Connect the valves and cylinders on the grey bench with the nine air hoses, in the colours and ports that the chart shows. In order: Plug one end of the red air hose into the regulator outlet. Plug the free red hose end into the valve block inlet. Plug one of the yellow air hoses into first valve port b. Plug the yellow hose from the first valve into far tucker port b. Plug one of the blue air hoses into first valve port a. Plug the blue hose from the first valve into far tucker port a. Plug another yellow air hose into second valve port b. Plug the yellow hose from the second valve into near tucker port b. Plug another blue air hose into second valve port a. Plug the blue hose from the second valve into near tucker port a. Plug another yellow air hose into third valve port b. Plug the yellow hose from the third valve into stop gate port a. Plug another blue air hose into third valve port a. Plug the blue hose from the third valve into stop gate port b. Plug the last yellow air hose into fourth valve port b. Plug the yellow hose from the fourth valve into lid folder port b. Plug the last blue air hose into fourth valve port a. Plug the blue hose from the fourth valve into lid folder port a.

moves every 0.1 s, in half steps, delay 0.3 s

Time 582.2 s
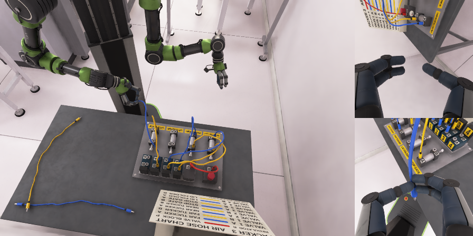C559 R451724406565565461449500414000t500492625i512505633m488510630e330677452 L568713426519547414502588548031t500524629i512476630m488476630e474693471

R508486400483468461500
R508490400485470462500
R508492408487472467500
R505496437492480479500
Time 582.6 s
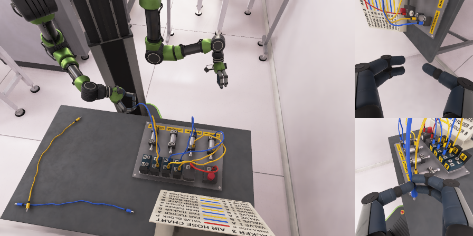C559 R452720392582547468463500407000t500492625i512505633m488510630e353682465 L568714427519547414502588548031t500524629i512476630m488476630e474693471

R502498465
hold
hold
hold
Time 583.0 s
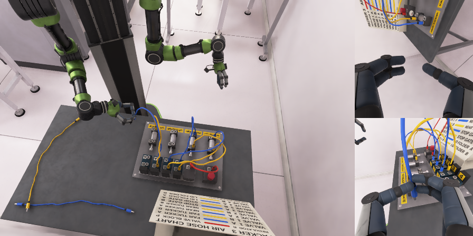C559 R453719380592532477476500403000t500492625i512505633m488510630e366688455 L568714426519547414502587548031t500524629i512476630m488476630e474693471

hold
hold
hold
hold
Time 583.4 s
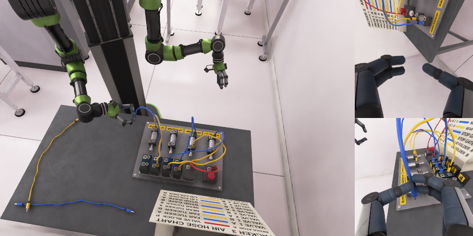C559 R453719380592532477476500403000t500492625i512505633m488510631e366689455 L568714427519547414502588548031t500524629i512476630m488476630e474693471

hold
hold
R497498501
hold
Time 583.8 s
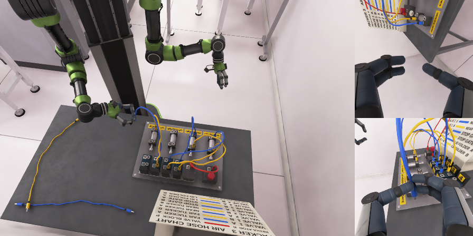C559 R453719380592532477476500403000t500492626i512505633m488510631e366689455 L568714426519547414502588548031t500524629i512476630m488476630e474693471

hold
hold
hold
hold
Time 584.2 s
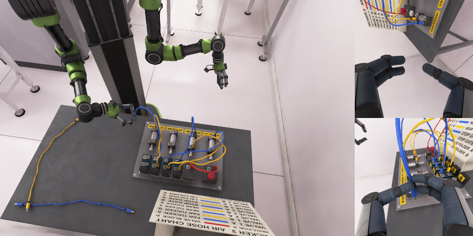C559 R453719380592532477476500403000t500492626i512505633m488510631e366689455 L568714426519547414502588548031t500524629i512476630m488476630e474693471

hold
hold
hold
hold
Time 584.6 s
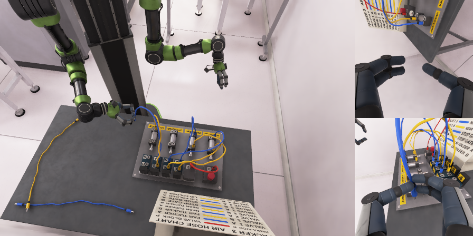C559 R453719380592532477476500403000t500491626i512505633m488510631e366689455 L568714426519547414502588548031t500524629i512476630m488476630e474693471

hold
Ri500486490
Rt500511493
hold
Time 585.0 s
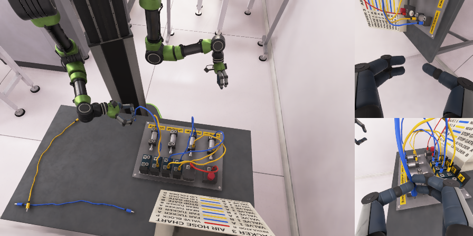C559 R453719380592532477476500403000t500491626i512504632m488510631e366689455 L568714426519547414502588548031t500524629i512476630m488476630e474693471

hold
hold
hold
hold
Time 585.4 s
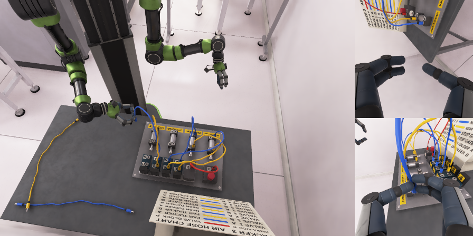C559 R453719380592532477476500403000t500491626i512504632m488510631e366689455 L568714426519547414502588548031t500524629i512476630m488476630e474693471

R513500485499498491500
R530502470495494482500
R551508451494490473500
R563516440493488469500
R568528437494488471500
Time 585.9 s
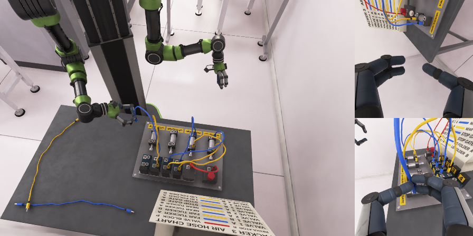C559 R455719378593528478477500403000t500491626i512504632m488510631e367689452 L568714427519547414502588548031t500524629i512476630m488476630e474693471

R569538440497488476500
R564550451499492483500
R556556463499494489500m500488493
R540556479
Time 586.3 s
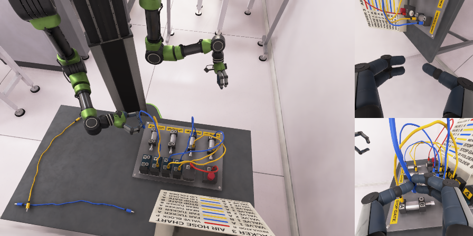C559 R466722369598512483483500401000t500491626i512504632m488510630e373693436 L568714426519547414502588548031t500524629i512476630m488476630e474693471

R526552489
R516550497
R513546500
R508532500
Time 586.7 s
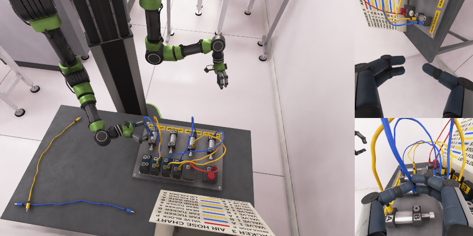C559 R474731364599507486486501401000t500491626i512504632m488510630e379693424 L568714426519547414502588548031t500524629i512476630m488476630e474693471

hold
hold
Rm500488493
hold
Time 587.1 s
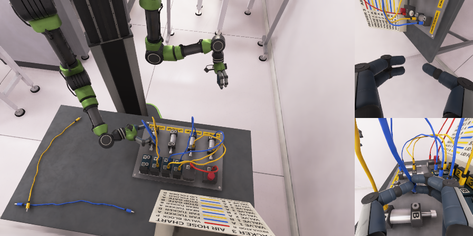C559 R475737364599507486486501401000t500491626i512504632m488510630e381693421 L568714426519547414502588548031t500524629i512476630m488476630e474693471

hold
hold
hold
R497500501
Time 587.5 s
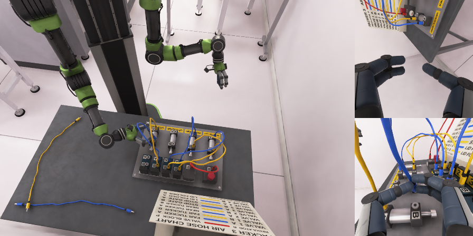C559 R475738364599508486486500401000t500491626i512504632m488510630e381693421 L568714426519547414502588548031t500524629i512476630m488476630e474693471

Rt500511493
Rt500508496i500489493m500499501
Rt500504499i500492495m500502503
hold
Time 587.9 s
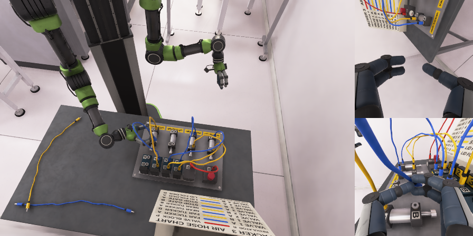C559 R475738364599508486486500401000t500492626i512504632m488501625e381693421 L568714426519547414502588548031t500524629i512476630m488476630e474693471

Ri500491495m500501501
Rt500505498
hold
hold
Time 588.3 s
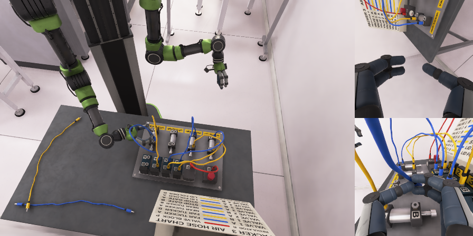C559 R475738364599508486486501401000t500492627i512504633m488502628e381693421 L568714426519547414502588548031t500524629i512476630m488476630e474693471

hold
R499498504512502510500i500490494m500499500
R499496504524506518500
R498496506533508527500
R496496505537510530500
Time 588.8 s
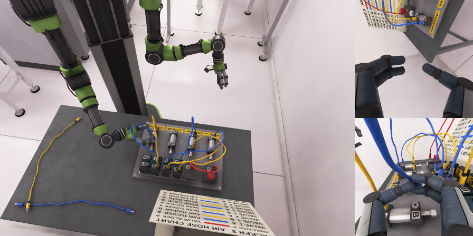C559 R475738363599509486486501401000t500492627i512504633m488503628e381693421 L568714426519547414502588548031t500524629i512476630m488476630e474693471

R497496503537510530500
R499496504537510530500
R499496504537510530500
R499496504537510530500
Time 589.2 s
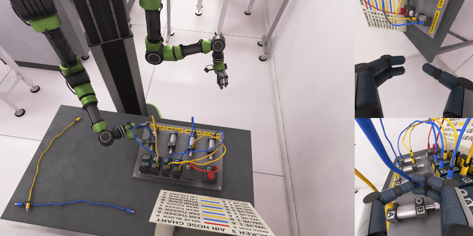C559 R475738364595527485479517404000t500492627i512504633m488502628e379693425 L568714426519547414502588548031t500524629i512476630m488476630e474693471

R499496504537510530500
R499496504537510530500
R499496504537510530500
R499496502533510529500
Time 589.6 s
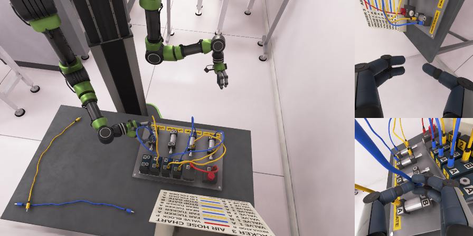C559 R475738364588546487470532410000t500492628i512504633m488502628e378693426 L568714426519547414502588548031t500524629i512476630m488476630e474693471

R499496502525506520500
hold
hold
hold
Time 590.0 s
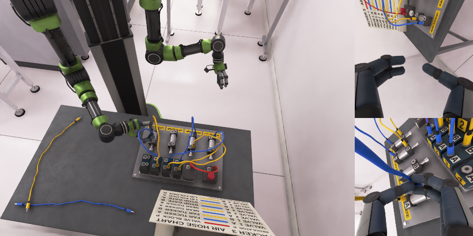C559 R475738365579561493459543419000t500492628i512504633m488502628e378693426 L568714426519547414502588548031t500524629i512476630m488476630e474693471

hold
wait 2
L481502481505508497500
L463504459509516492500
L437508428517526486500
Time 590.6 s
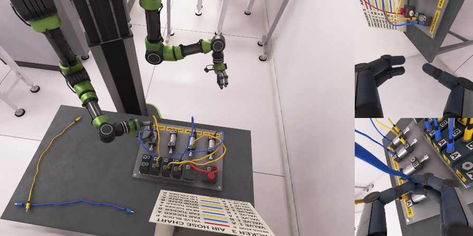C559 R475738365578563494459544420000t500492628i512504633m488502628e379693425 L568714426519547414502588548031t500524629i512476630m488476630e474693471

L417510409520532483500
L402510398523538480500
L394512396524542478500
L389512398522542477500
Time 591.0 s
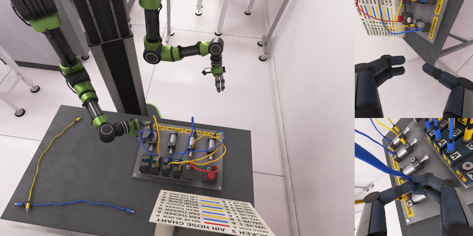C559 R475738365578563494459544420000t500492628i512504633m488502628e379693425 L560715417512553416513583554031t500524629i512476630m488476630e470693473

L387514404520542477500
L379518416518542474500
L372522433513544473500
L363530462507542471500
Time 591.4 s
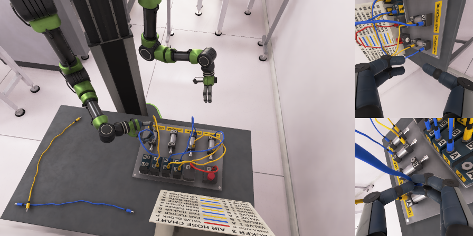C559 R475738365578563494459544420000t500492628i512504633m488502628e378693425 L543718400500563422535573559031t500524629i512476630m488476630e467692479

L359538483499542470500
L364548493491544468500
L376554487485544468500
L408552473484536476500
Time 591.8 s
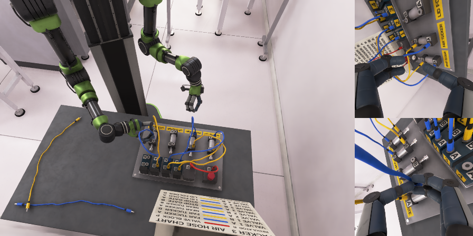C559 R475738365578563494459544420000t500492628i512504633m488502628e378693425 L522722391493568427559561552031t500524629i512476630m488476630e464690490

L442544463488524484500
L472528468
L489514480497506497500
hold
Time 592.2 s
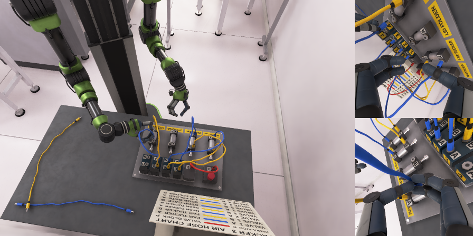C559 R475738365578563494459544420000t500492628i512504633m488502628e379693425 L505730388488565425577554534031t500524629i512476630m488476630e465687503

hold
hold
R498508506496500499500
R499516510493500496500
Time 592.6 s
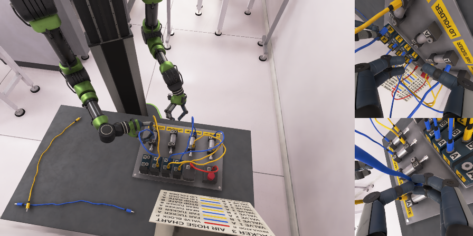C559 R475738365578563494459544420000t500492628i512504633m488502628e379693425 L504732385487564424579553531031t500524629i512476630m488476630e467687503

R500524513490500493500
R500522515490500493500
R499516510492500493500
hold
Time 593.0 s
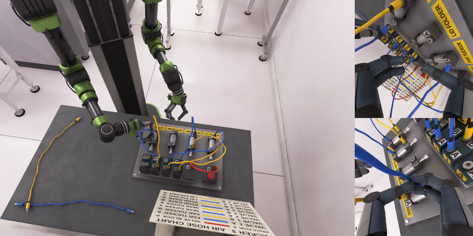C559 R475740366579561492459542419000t500492628i512504633m488502628e378693426 L504732385487564424579553531031t500524629i512476630m488476630e466687503

hold
hold
hold
R499502502
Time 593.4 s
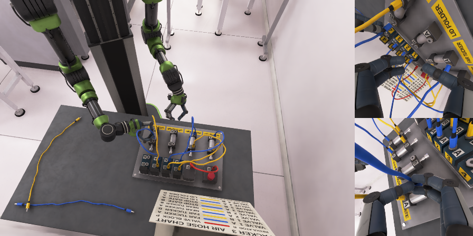C559 R475742367581558490460541418000t500492628i512504633m488502628e377693427 L504732385487564424579553531031t500524629i512476630m488476630e466687503

R501502503
R501504503
hold
R499504502
R499504502
